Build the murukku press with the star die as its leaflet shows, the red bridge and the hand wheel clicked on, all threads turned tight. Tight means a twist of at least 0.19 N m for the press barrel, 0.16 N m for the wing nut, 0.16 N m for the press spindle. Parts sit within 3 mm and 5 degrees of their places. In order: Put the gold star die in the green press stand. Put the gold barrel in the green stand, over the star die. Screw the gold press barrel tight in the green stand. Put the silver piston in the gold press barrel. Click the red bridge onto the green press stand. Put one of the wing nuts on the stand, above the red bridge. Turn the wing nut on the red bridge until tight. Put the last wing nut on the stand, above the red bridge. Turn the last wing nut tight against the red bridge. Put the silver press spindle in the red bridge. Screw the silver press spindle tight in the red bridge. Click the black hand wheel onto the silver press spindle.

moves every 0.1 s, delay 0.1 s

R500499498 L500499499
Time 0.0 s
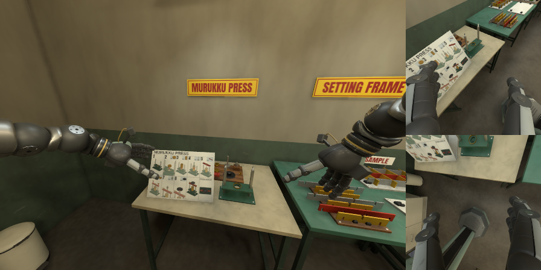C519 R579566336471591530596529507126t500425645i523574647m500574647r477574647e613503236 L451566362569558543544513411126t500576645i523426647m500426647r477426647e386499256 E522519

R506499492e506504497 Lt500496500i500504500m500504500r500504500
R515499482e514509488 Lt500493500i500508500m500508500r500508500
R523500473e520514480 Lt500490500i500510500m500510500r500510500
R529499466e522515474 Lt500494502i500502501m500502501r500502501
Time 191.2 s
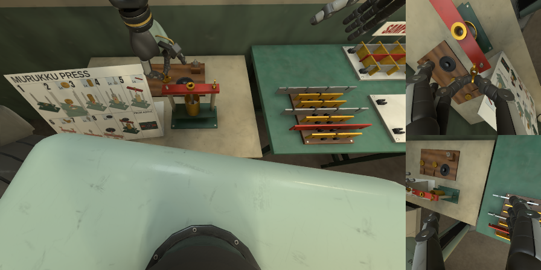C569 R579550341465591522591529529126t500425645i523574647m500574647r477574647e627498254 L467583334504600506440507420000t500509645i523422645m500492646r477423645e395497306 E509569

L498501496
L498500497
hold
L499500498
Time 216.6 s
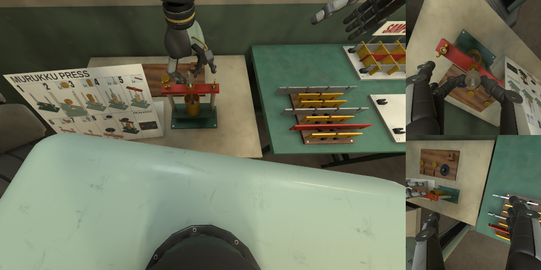C569 R579549341464591522591529529126t500425645i523574647m500574647r477574647e626498254 L488580330500600500411500454024t500521644i523423645m500479646r477423645e416489312 E509569

L498500500501559501500m500520493e504493494
L499500500501558500500m500519493
L499500500501559500500e504493494
L499500501500559500500t500488496
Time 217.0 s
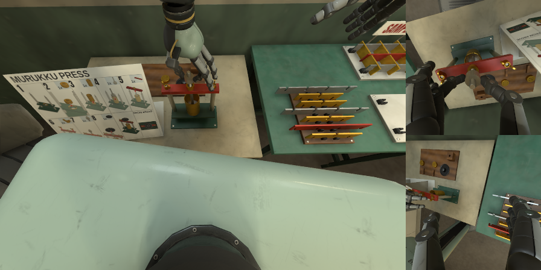C569 R579549341464591522591529529126t500425645i523574647m500574647r477574647e626498254 L488581330500600501408500539024t500521644i523423645m500479646r477423645e417486309 E509569

L499500500500559501500e506492494
L500500500501559501500
L500500500501559500500
L500499500501560500500e505492493
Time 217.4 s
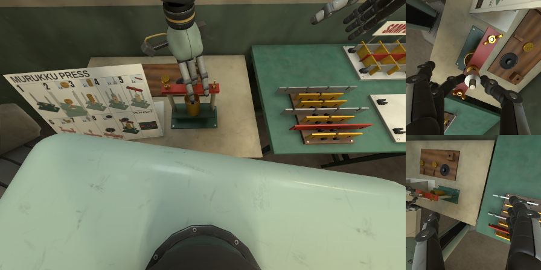C569 R579549341465591522591529529126t500425645i523574647m500574647r477574647e626498254 L488581330500600500470500595024t500521644i523423645m500479646r477423645e419483306 E509569

L500500500501559500500
L500500499501558500500e507492493
L500500499501559500500e503497498
L500500499501560500500
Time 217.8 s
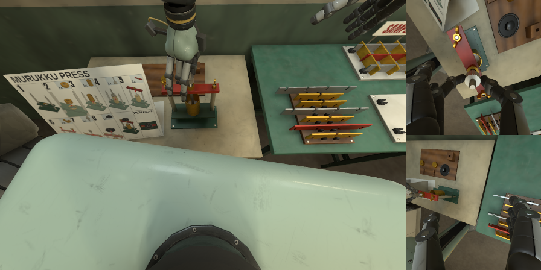C569 R579549341465591522591529529126t500425645i523574647m500574647r477574647e626498254 L488581330500600500554500584024t500521644i523423645m500479646r477423645e421480303 E509569

L500500499501559500500
L500500498501559500500e500503503
L499500498501558500500
L499500499500559500500
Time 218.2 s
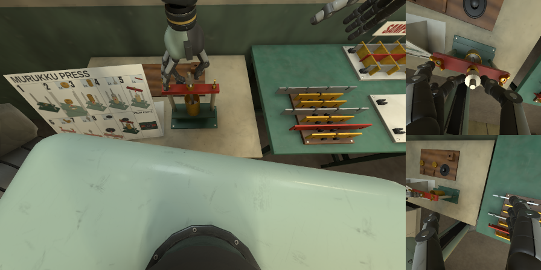C569 R579550341465591522591529529126t500425645i523574647m500574647r477574647e626498254 L488581330500600501599500512024t500521644i523423645m500479646r477423645e422480303 E509569

L499500498501559500500e500501501
L499500498501558500500e498504504
L498500498500559500500t500491497m500515495
L498500499500559500500t500497499m500505499
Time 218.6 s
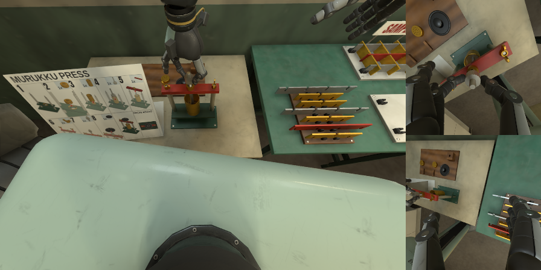C569 R579549341464591522591529529126t500425645i523574647m500574647r477574647e626498254 L488581330500600501572501431024t500521644i523423645m500479646r477423645e421480303 E509569

L498500499501554500500t500501500m500499500
L498500499501534500500e504495495
L499500499500513500500m500499500
Lt500501500m500499500
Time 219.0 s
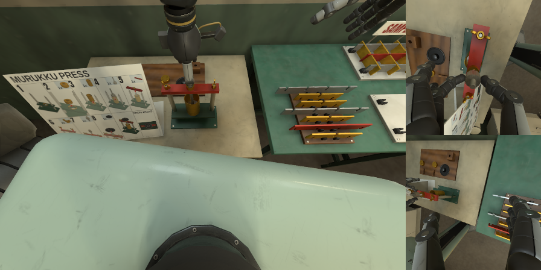C569 R579549341464591522591529529126t500425645i523574647m500574647r477574647e626498254 L488582330500600501508501400027t500523645i523423645m500477647r477423645e422478301 E509569

Lt500504500i500497499m500497500r500497499
Lt500506500i500490495m500496500r500490495
Lt500506500i500486492r500486492
Lt500503500i500486492r500486492
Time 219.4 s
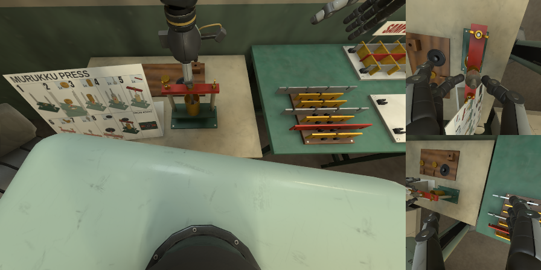C569 R579549341465591522591529529126t500425645i523574647m500574647r477574647e626498254 L488582330500600500506500400033t500526645i523419644m500475647r477419643e422478301 E509569

L499499499500496500500i500487491r500488493
L499499499501476500500i500489492r500491494
L499499499502454500500i500495496r500493494
L498500499502444501500i500493494r500496496e502505507
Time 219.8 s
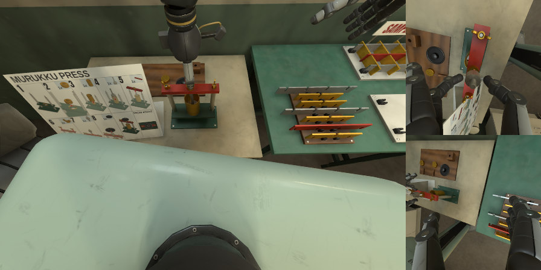C569 R579549341465591522591529529126t500425645i523574647m500574647r477574647e626498254 L488581330500600501520501402038t500529645i523403634m500473647r477402633e422478301 E509569

L499500499501442501500i500496496
L500499500501442501500
L499499500501442501500e506505508
L499499500500443502500
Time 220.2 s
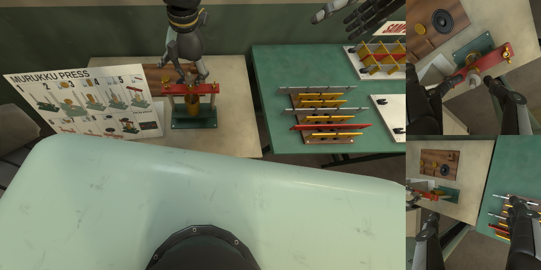C569 R579549341465591522591529529126t500425645i523574647m500574647r477574647e626498254 L488581330496600502587504451038t500529645i523398630m500473647r477403634e423481305 E509569

L499500499499443502500
L499500499499442501500e501509510
L498500499500441500500
L498499499500443500500
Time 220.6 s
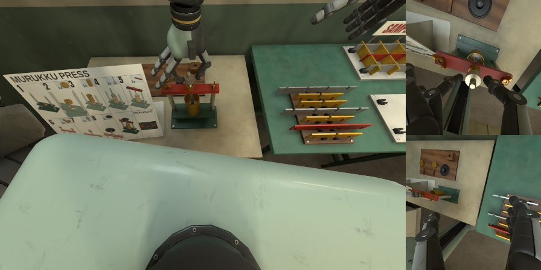C569 R579549341465591522591529529126t500425645i523574647m500574647r477574647e626498254 L488581330494600498594507535038t500529645i523398629m500473647r477403634e424484308 E509569

L498499499499442500500e491512509
L498499500499442499500
L499500499500442499500
L499500499500442500500e489511506
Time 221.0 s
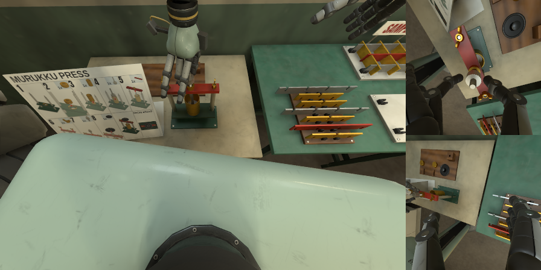C569 R579549341464591522591529529126t500425645i523574647m500574647r477574647e626498254 L488581330498600494534506594038t500529645i523398629m500473647r477403634e419489312 E509569

L498499499499443500500
L499499499499443500500
L498500499499442500500e490509504
L498500499500442499500
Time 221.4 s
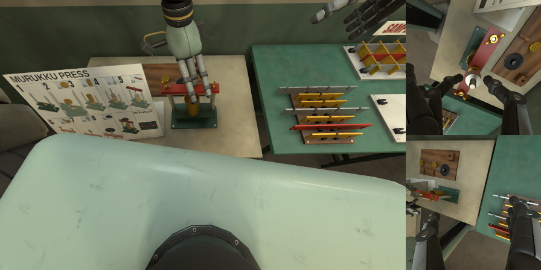C569 R579549341465591522591529529126t500425645i523574647m500574647r477574647e626498254 L488581330503600495451506587038t500529645i523398629m500473647r477403634e414494315 E509569

L499499498500442499500
L499499499499442499500e497501499
L499499499499442500500t500498500m500502500r500495495e500493494
L500499498499443500500t500495500m500505500
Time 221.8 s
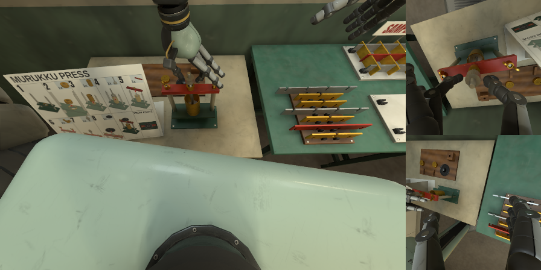C569 R579549341465591522591529529126t500425645i523574647m500574647r477574647e627498253 L488582330507600499402507519038t500529645i523398629m500473647r477403634e411496315 E509569

L500499498500442500500m500505500e503500502
L499500499500442499500t500495500m500505500
L499500499500446499500t500495500m500505500e506496500
L499500499500467499500t500495500m500505500e506491495
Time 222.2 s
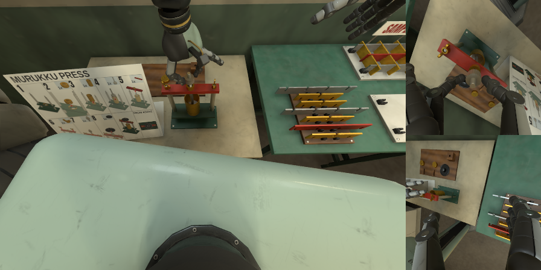C569 R579549341465591522591529529126t500425645i523574647m500574647r477574647e626498254 L488581330505600505422507438029t500524645i523398629m500478647r477402633e411495315 E509569

L500499499500493500500t500496499i500501501m500507498r500496496
L500499499500522500500t500491497i500504504m500513495r500499499e499496496
L500499499500545500500t500488495i500506505m500520492r500502502
L499499499500555500500i500506505m500518492r500505503
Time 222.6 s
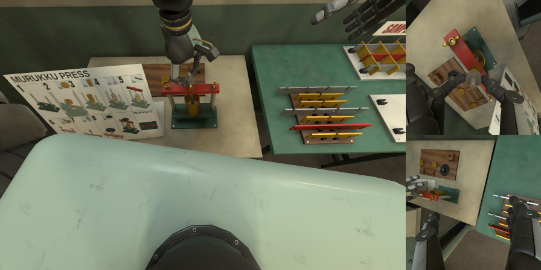C569 R579549341465591522591529529126t500425645i523574647m500574647r477574647e626498254 L488582330505600506432507427025t500523645i523398630m500480647r477403634e412492313 E509569

L499499499501559500500t500486495i500506505m500520492r500505504e499497497
L499499499501560500500i500506505r500505504
L499499499501559500500i500507505r500507504
L499499499501559501500r500503502
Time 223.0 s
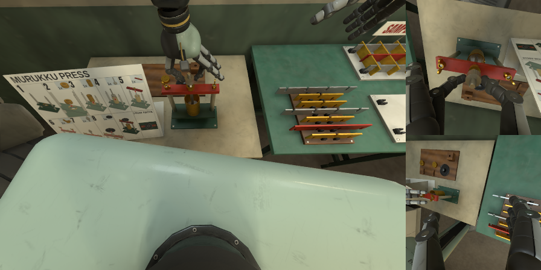C569 R579550341465591522591529529126t500425645i523574647m500574647r477574647e627498253 L488582330507600500400507503024t500522645i523405636m500480646r477408638e411492311 E509569

L499499499501559501500r500503502
L499499499500559500500i500504502r500504502
L499499499500559500500i500505503r500503501e512491496
L499499499501559500500
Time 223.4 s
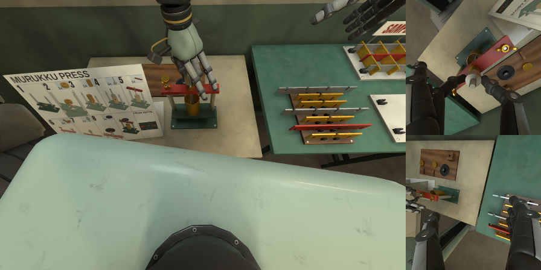C569 R579550341465591522591529529126t500425645i523574647m500574647r477574647e626498253 L488582330504600495439507579024t500522645i523412640m500480646r477414641e414490312 E509569

L499499499501559500500i500505502r500503502
L499499499501559500500i500503501r500505503e516487494
L498499499501558500500i500503501r500505502
L498499499501558500500i500504502r500501500
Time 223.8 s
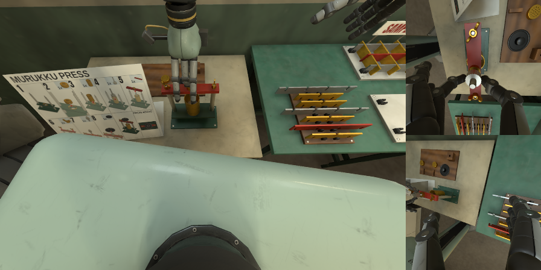C569 R579549341465591522591529529126t500425645i523574647m500574647r477574647e626498253 L488582330499600493522507597024t500522645i523418643m500480646r477417643e420485309 E509569

L499499499501558500500i500504502r500501500e514488490
L499499499501559500500r500502501
L499499499501559500500
L499499500501559500500
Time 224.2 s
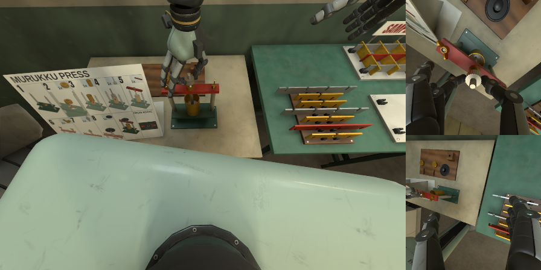C569 R579550341464591522591529529126t500425645i523574647m500574647r477574647e626498254 L488582330494600497589507546024t500522645i523422645m500480646r477420644e426480305 E509569

L498499500501559500500e499498498
L499499500501559500500
L499499500501559500500
L499499500501559500500e491503501
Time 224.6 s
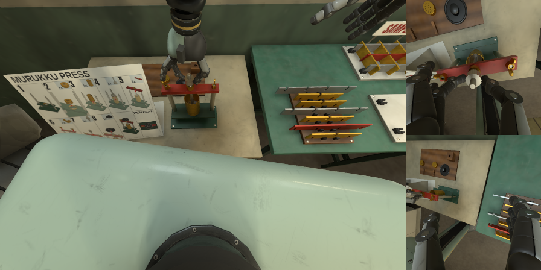C569 R579550341464591522591529529126t500425645i523574647m500574647r477574647e626498254 L488583330493600503592508462024t500522645i523422645m500480646r477422645e427478303 E509569

L499499500500558500500t500490497m500515495
L499499500500559500500t500497499m500505499
L499499500501554499500t500501500m500499500
L499499499501535499500
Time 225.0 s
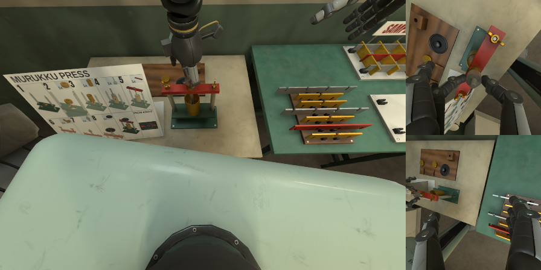C569 R579549341465591522591529529126t500425645i523574647m500574647r477574647e626498254 L488583330497600507529508405025t500523645i523422645m500480646r477422645e424478302 E509569

L499499499500513500500m500499500
Lt500500499m500499500
Lt500503500m500497500
Lt500505500i500492496m500495500r500492496
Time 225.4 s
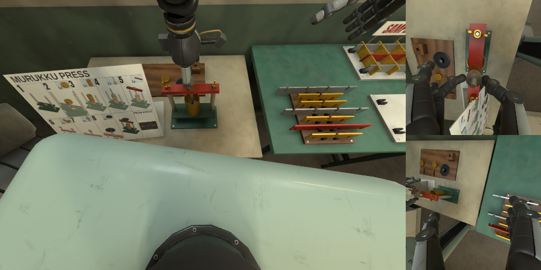C569 R579549341465591522591529529126t500425645i523574647m500574647r477574647e626498254 L488583330500600508499508400028t500525645i523422645m500478647r477422645e422478301 E509569

Lt500505500i500486492r500486492
Lt500502500i500481488r500484491
L499500499500496500500i500487491r500487491
L499500499500476500500i500489492r500489492
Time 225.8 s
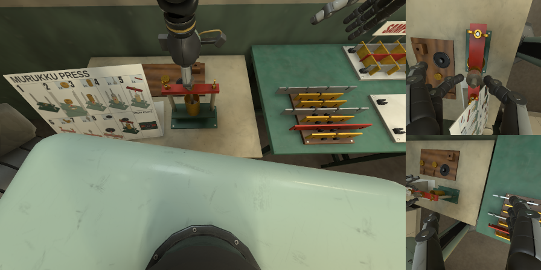C569 R579549341465591522591529529126t500425645i523574647m500574647r477574647e626498254 L488583330500600508499508400037t500529645i523409638m500474647r477410639e422478301 E509569

L500500499500454500500i500493495r500496496
L499500499499443499500r500493494e507505509
L499499499499442499500i500499499r500496496
L499499499500442500500i500499499
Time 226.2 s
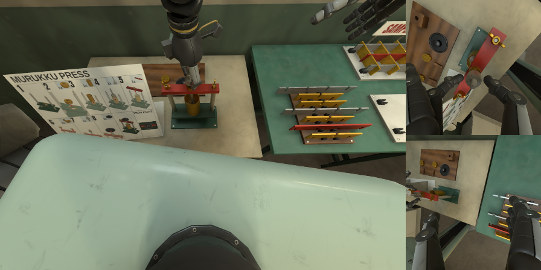C569 R579549341465591522591529529126t500425645i523574647m500574647r477574647e626498254 L488583330496600506552507415037t500529645i523398630m500474647r477402634e423479303 E509569

L499500499500442500500i500498498r500497497
L499500499500441500500r500498498e502509510
L499499500499441499500
L499499500499442499500e497509509
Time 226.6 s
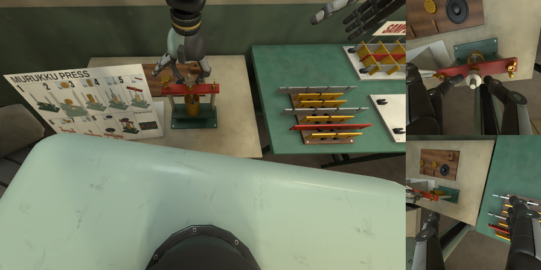C569 R579550341465591522591529529126t500425645i523574647m500574647r477574647e626498254 L488583330493600502599507486037t500529645i523399631m500473647r477398629e425483308 E509569

L498499499500442500500
L498500499500441500500
L499500500500442500500
L499499500499442500500e490512508
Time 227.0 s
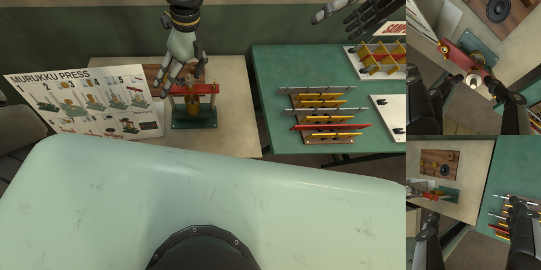C569 R579550341465591522591529529126t500425645i523574647m500574647r477574647e626498254 L488583330495600496574506567037t500529645i523399631m500473647r477398629e422487312 E509569

L498499499499442499500
L498499499500442499500e487511505
L498500499500442500500
L499500499499442500500
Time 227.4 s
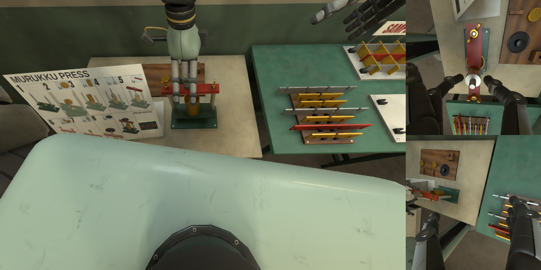C569 R579550341464591522591529529126t500425645i523574647m500574647r477574647e626498253 L488583330500600494497506600037t500529645i523399631m500473647r477398629e417492314 E509569

L499500498499441499500e489510503
L499499499500442499500
L499499499500442500500e493504500
L499499498499441500500e497497496
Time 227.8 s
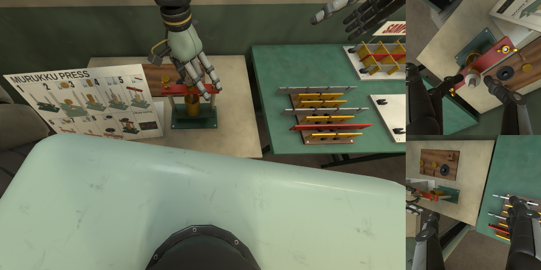C569 R579550341465591522591529529126t500425645i523574647m500574647r477574647e627498253 L488583330506600497422506562037t500529645i523399631m500473647r477398629e412497316 E509569

L499499498499441499500t500498500i500498498m500502500e498496496
L499499499499442499500t500495500m500505500
L499500499499442499500t500495500m500505500
L500500499500441500500t500495500m500505500e506497500
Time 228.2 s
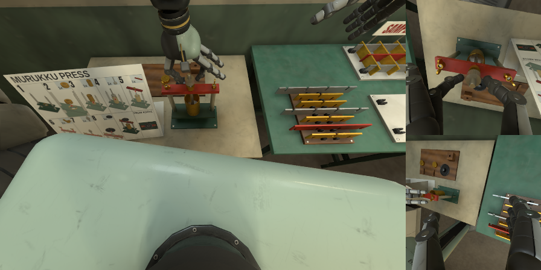C569 R579549341465591522591529529126t500425645i523574647m500574647r477574647e626498254 L488583330507600502402507481034t500527645i523400631m500475647r477398629e410496315 E509569

L499499499500446500500t500495500m500505500e509488494
L500498498500467500500t500498500m500505500
L500499498500493500500t500495498i500499499m500507497r500501501
L499500499500523500500t500491497i500502501m500515494r500504504e498500499
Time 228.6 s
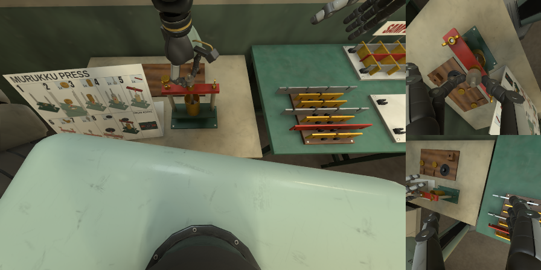C569 R579549341465591522591529529126t500425645i523574647m500574647r477574647e626498254 L488582330504600506440507421027t500524645i523400631m500479647r477398629e413494314 E509569

L499500499500545500500t500487495i500505504m500520491r500506505
L499500499500555500500t500488496i500506505r500506505e496499497
L499500499501559500500t500487496i500505503r500506505
L499499499501559500500i500503502r500506505e500496498
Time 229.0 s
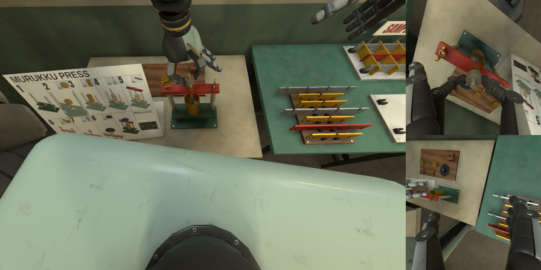C569 R579549341465591522591529529126t500425645i523574647m500574647r477574647e626498253 L488583330506600503407507463024t500522644i523407637m500480646r477403634e412493313 E509569

L499499499500559500500i500502502r500507505
L499499499500560500500t500488496i500506503
L499499499501559500500i500503502m500520493
L499499499501559500500i500501500r500504503
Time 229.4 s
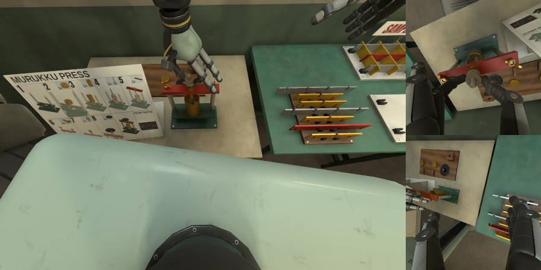C569 R579550341465591522591529529126t500425645i523574647m500574647r477574647e626498253 L488583330506600497413507548024t500522644i523411640m500480646r477410639e412492313 E509569

L498499499501559500500r500505503
L498500499501559500500m500520492r500503502e515489495
L498500499501558501500r500500499
L498499499501559501500r500500499
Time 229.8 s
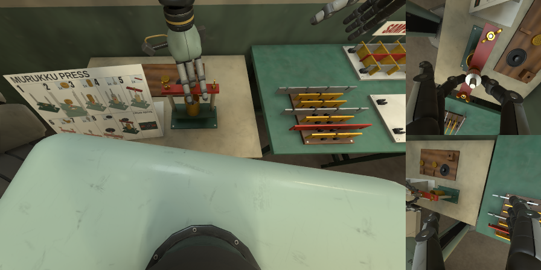C569 R579550341464591522591529529126t500425645i523574647m500574647r477574647e626498253 L488583330502600493481507598024t500522644i523416643m500480647r477415642e417489311 E509569

L498500499501558500500r500501501e515488493
L498500499501558500500r500505503
L498499499501559500500r500504502
L498500500501559500500r500499499e512489490
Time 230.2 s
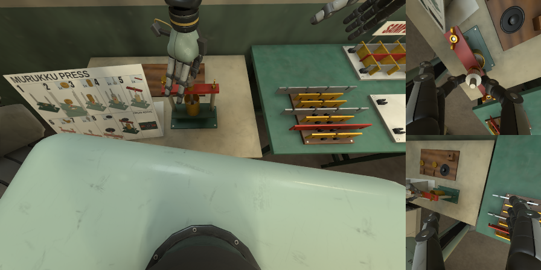C569 R579550341464591522591529529126t500425645i523574647m500574647r477574647e626498254 L488584330496600495563507577024t500522645i523417643m500480646r477415643e423484308 E509569

L499500500501559500500r500500499
L499499500501560500500r500502501
L499500500501559500500
L499500500501558500500r500504502e498498497
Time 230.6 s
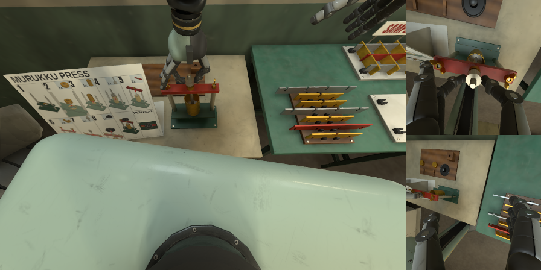C569 R579549341464591522591529529126t500425645i523574647m500574647r477574647e626498254 L488584330493600500600507500024t500522645i523417643m500480646r477418643e427479304 E509569

L499499500501559500500e493503502
L499500500501559500500
L499500500501559500500t500491497i500496497m500515495
L499499500501559500500t500497499i500498499m500505499r500499500
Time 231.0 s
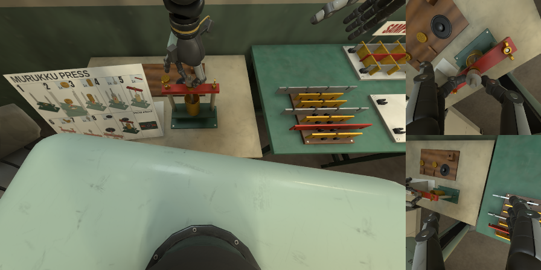C569 R579549341465591522591529529126t500425645i523574647m500574647r477574647e626498254 L488584330495600506564507424024t500522645i523417643m500480646r477421645e425479303 E509569

L500499500501555500500t500501500i500499500m500499500e495496493
L500500499500535500500
L499500499500512500500m500499500
Lt500501500m500499500
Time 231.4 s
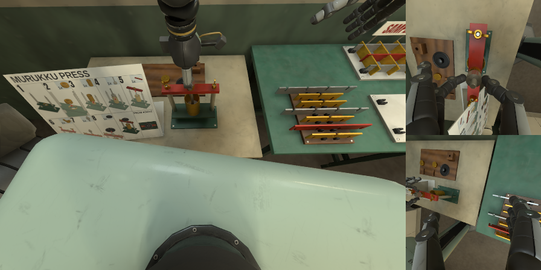C569 R579549341465591522591529529126t500425645i523574647m500574647r477574647e626498254 L488584330500600508497508400027t500524645i523416643m500479647r477420645e423477300 E509569

Lt500503500i500497498m500496500r500496498
Lt500505500i500492495m500495500r500490494
Lt500505500i500487491r500485490
Lt500502500i500487491r500485490
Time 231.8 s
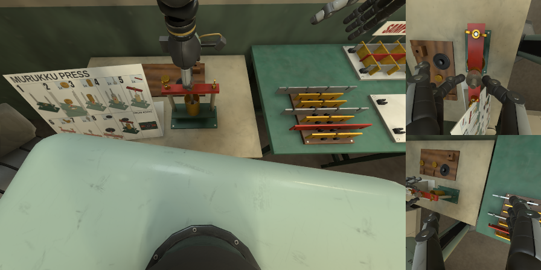C569 R579549341465591522591529529126t500425645i523574647m500574647r477574647e626498254 L488584330500600507495507400033t500526645i523413641m500476647r477417643e423477300 E509569

L499499499500496500500i500491493r500488491
L499499499500476500500i500495495r500492494
L499499499500454499500i500496496r500496496e506503506
L499500499500443499500i500497497
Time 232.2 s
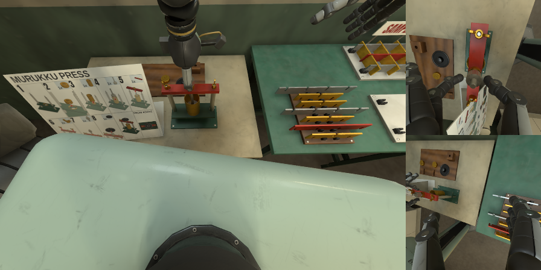C569 R579549341465591522591529529126t500425645i523574647m500574647r477574647e626498254 L488584330499600508510508401037t500529645i523401632m500473647r477401633e423477301 E509569

L500500499499442500500r500496497
L499500499499442500500i500496496r500498498e506507510
L499499500500442500500i500496496r500496497
L499499499500441500500r500498498
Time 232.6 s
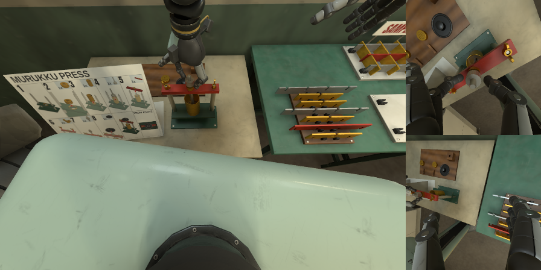C569 R579550341465591522591529529126t500425645i523574647m500574647r477574647e626498254 L488584330494600504582507443037t500529645i523401633m500473647r477399631e425480304 E509569

L499499499500441499500i500496496e498509511
L498500500500442499500
L498500500499441499500r500498498
L499500499499442499500r500497497e493512509
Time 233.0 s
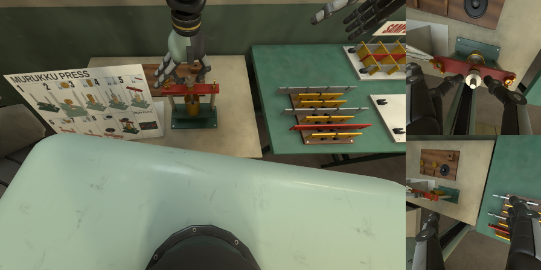C569 R579550341465591522591529529126t500425645i523574647m500574647r477574647e626498254 L488584330493600499596507526037t500529645i523402633m500473647r477400631e424484309 E509569

L499499499499442500500i500496496
L499499499500441500500
L498499499500441500500e489512508
L498500499499442500500
